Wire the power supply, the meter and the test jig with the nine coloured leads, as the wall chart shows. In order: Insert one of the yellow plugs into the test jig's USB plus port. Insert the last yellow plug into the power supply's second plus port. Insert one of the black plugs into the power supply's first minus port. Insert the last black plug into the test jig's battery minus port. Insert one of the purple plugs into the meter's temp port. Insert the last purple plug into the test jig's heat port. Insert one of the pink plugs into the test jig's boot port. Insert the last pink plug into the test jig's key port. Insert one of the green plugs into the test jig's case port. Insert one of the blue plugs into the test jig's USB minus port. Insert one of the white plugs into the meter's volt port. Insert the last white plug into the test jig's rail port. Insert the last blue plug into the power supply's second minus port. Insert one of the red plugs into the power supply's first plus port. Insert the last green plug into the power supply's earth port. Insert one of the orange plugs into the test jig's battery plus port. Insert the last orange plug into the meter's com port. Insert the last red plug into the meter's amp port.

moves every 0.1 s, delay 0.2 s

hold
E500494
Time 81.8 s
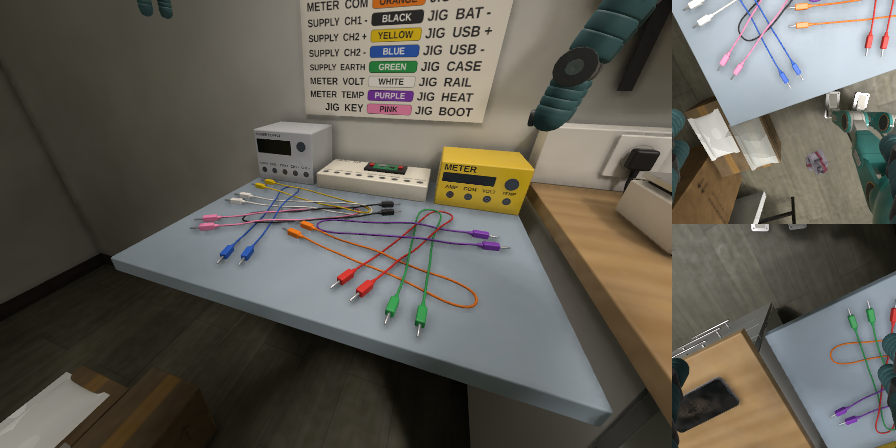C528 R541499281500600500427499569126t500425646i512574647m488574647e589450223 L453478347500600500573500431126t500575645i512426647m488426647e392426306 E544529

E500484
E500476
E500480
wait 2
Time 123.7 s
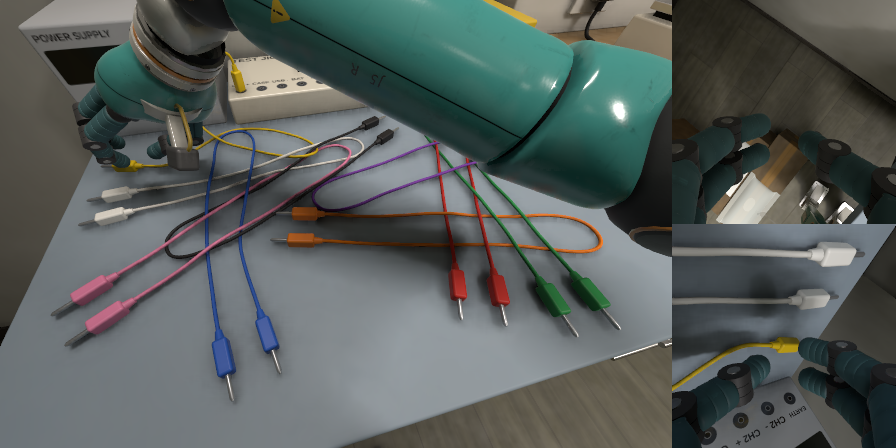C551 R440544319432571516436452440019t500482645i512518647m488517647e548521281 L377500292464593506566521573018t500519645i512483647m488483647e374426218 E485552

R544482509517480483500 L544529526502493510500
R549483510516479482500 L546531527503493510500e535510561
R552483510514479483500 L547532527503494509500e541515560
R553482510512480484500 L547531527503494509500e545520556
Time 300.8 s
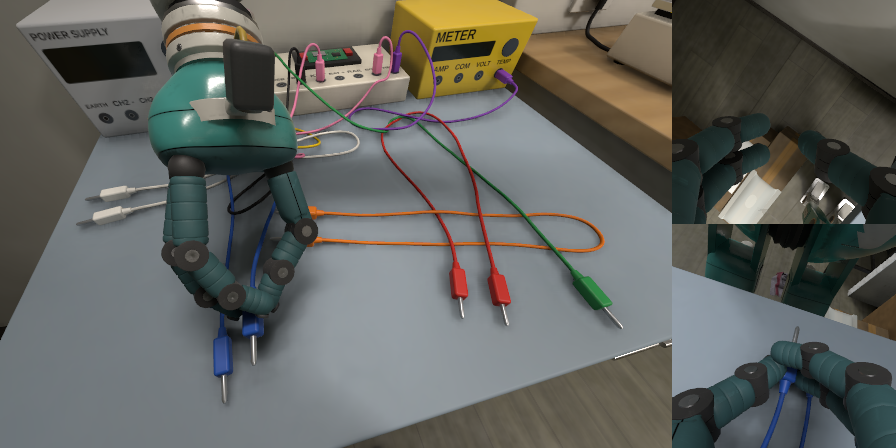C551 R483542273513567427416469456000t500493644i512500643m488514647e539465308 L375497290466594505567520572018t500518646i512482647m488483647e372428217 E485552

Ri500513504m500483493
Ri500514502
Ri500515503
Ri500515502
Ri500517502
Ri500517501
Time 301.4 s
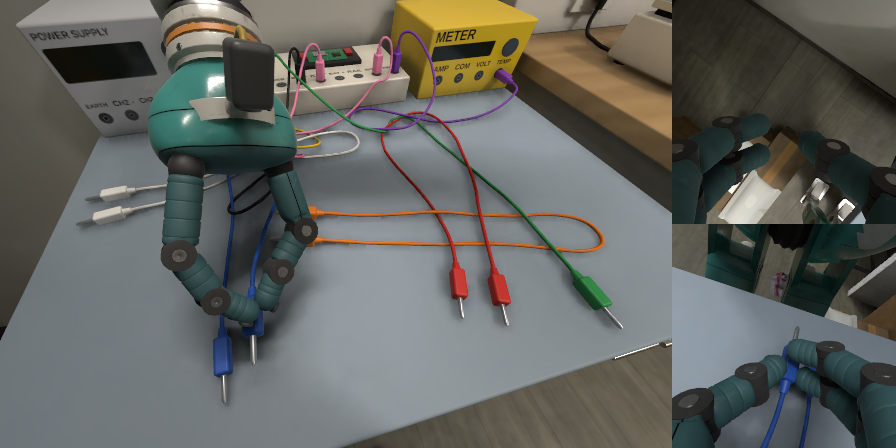C551 R483542273513567427416469456003t500493644i512512645m488514647e539465308 L375497290466594505567520572018t500518646i512482647m488483647e372428217 E485552

Ri500516500
Ri500513499
hold
hold
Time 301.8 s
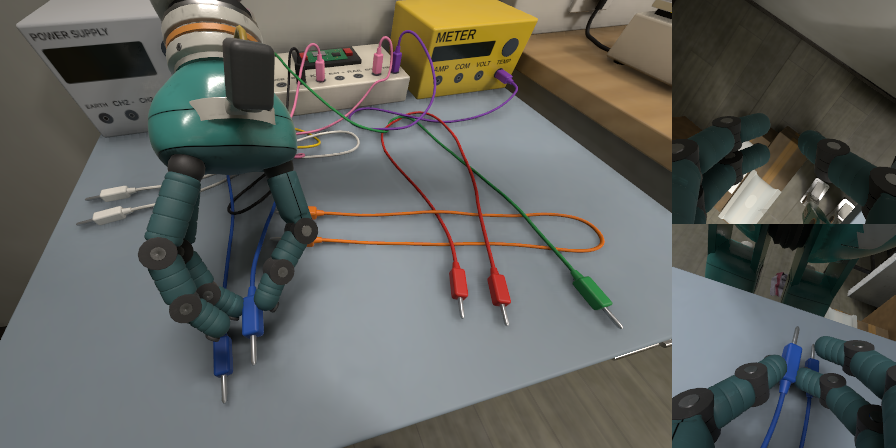C551 R483542273513567427416469456012t500493644i512531647m488514647e539465308 L375497290466594505567520572018t500518646i512482647m488483647e372428217 E485552

hold
hold
R502490504502499503500
R506479509503497507500
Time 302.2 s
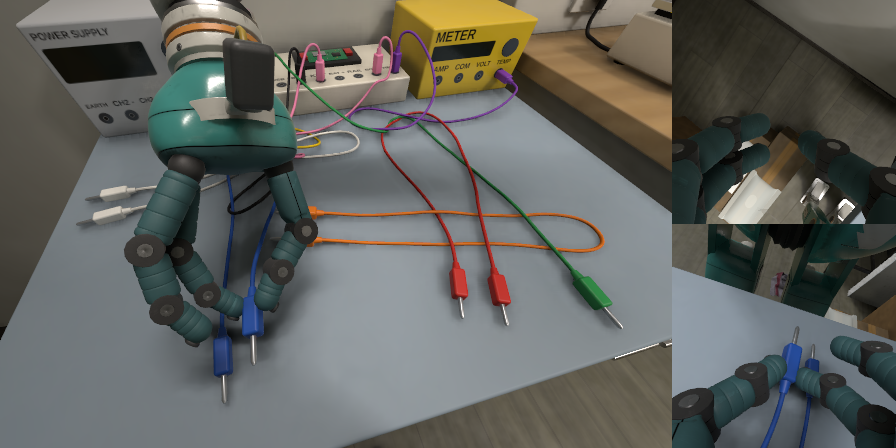C551 R483542273513567427416469456016t500493644i512539646m488514647e539465308 L375497290466594505567520572018t500518646i512482647m488483647e372428217 E485552

R512468521505495512500
R519462532506494516500
R522460541508492519500
R522461543509491520500
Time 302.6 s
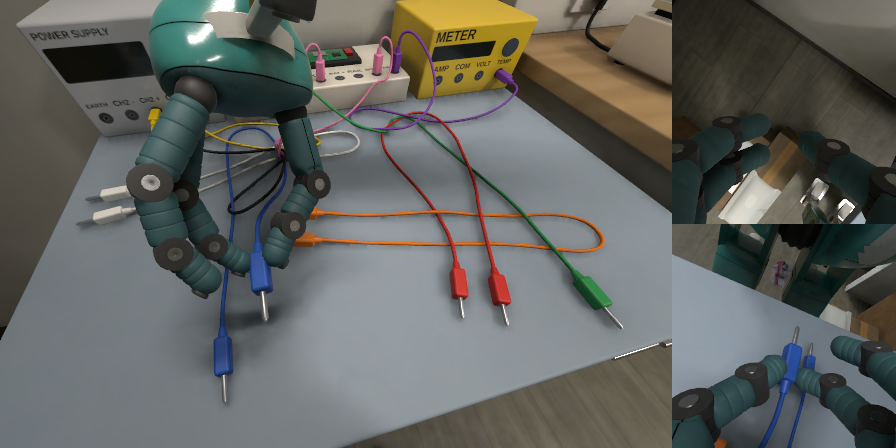C551 R486532279508572431423461450016t500493644i512539646m488514647e546458310 L375497290466594505567520572018t500518646i512482647m488483647e372428217 E485552

R520466544511489523500
R516473544514487525500
R510483542517485527500
R506491540519483528500
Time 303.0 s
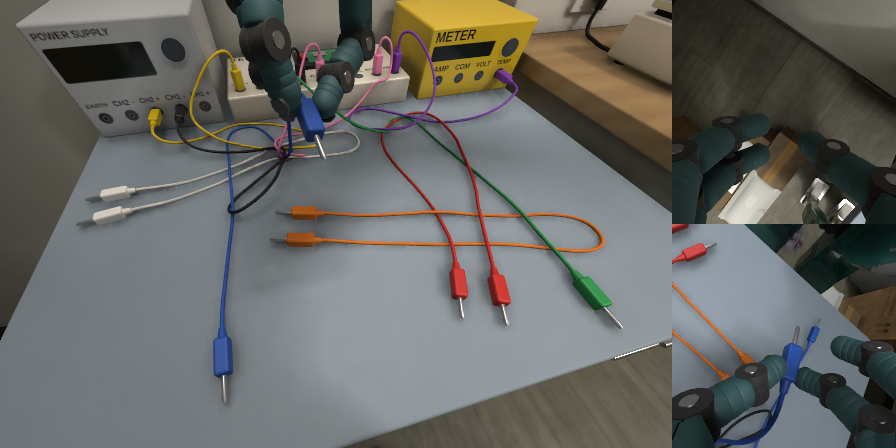C551 R495517298492582443447448433016t500493644i512539646m488514647e566446310 L375497290466594505567520572018t500518646i512482647m488483647e372428217 E485552

R503497538522482528500
R500500537524482527500
R497502538525482526500
R493505539526483524500
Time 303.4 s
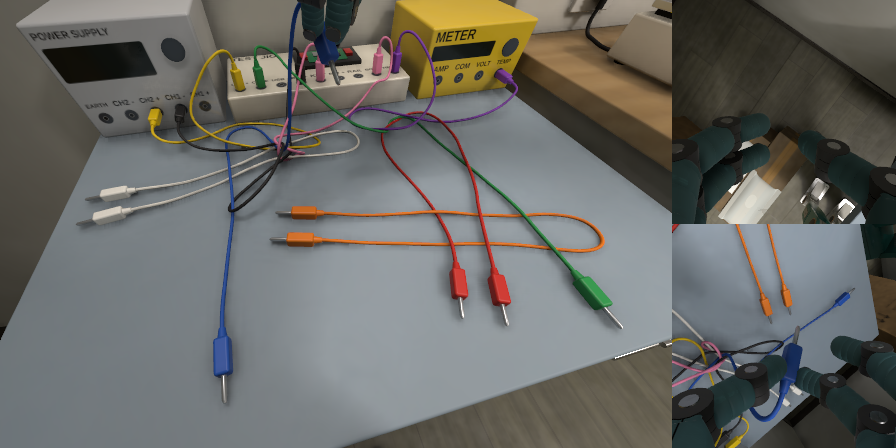C551 R496513316468588464487458410016t500493644i512539646m488514647e581446308 L375497290466594505567520572018t500518646i512482647m488483647e372428217 E485552

R485510541526485521500
R478514541525486518500
R474517537523488515500
R476517531520490513500
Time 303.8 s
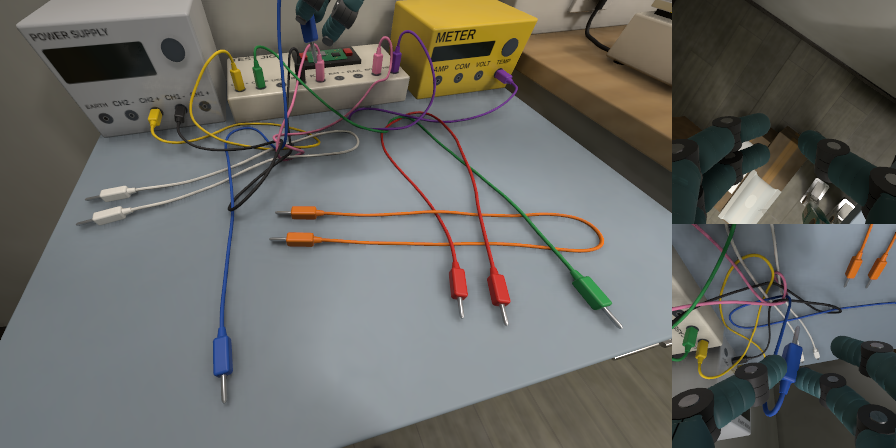C551 R491516334445582485519495402016t500493644i512539646m488514647e589454306 L375497290466594505567520572018t500518646i512482647m488483647e372428217 E485552

R483517520514493509500
R491516510509496505500
R496510504
R499504500501500501500
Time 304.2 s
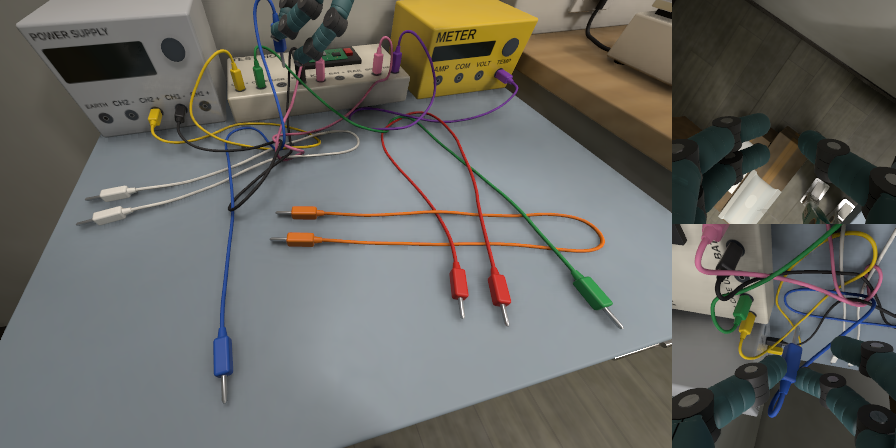C551 R482523345433575497530523408016t500493644i512539646m488514647e584465307 L375497290466594505567520572018t500518646i512482647m488483647e372428217 E485552

hold
R500500500
R500501501
R499504502
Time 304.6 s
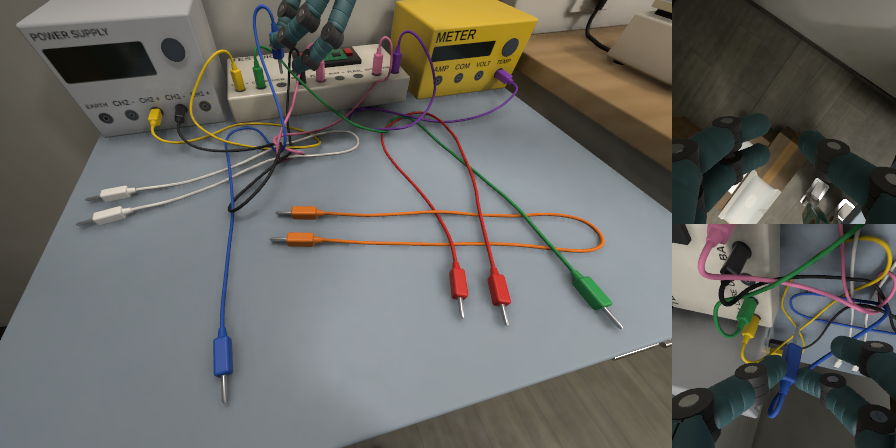C551 R482524346432574498531526408016t500493644i512539646m488514647e584467307 L375497290466594505567520572018t500518646i512482647m488483647e372428217 E485552

R497508505
R496511508
R495513510
R496511511
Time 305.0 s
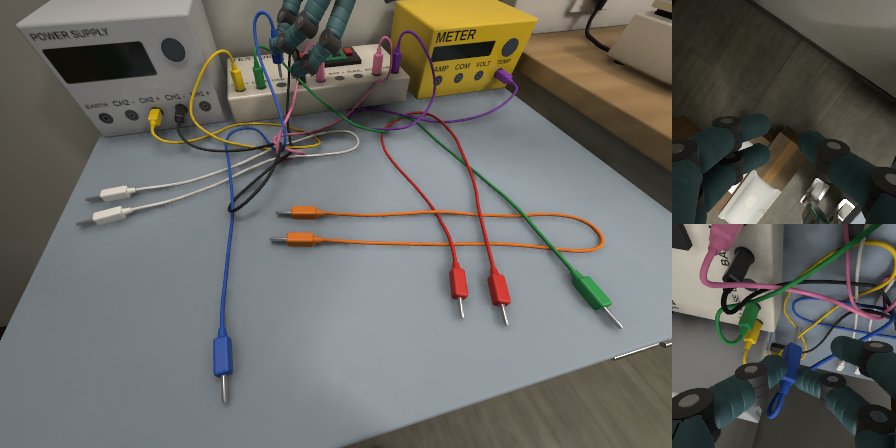C551 R481527347432574498531526408016t500493644i512539646m488514647e583468308 L375497290466594505567520572018t500518646i512482647m488483647e372428217 E485552

R496508514
R497504515
R497503514
R498501513
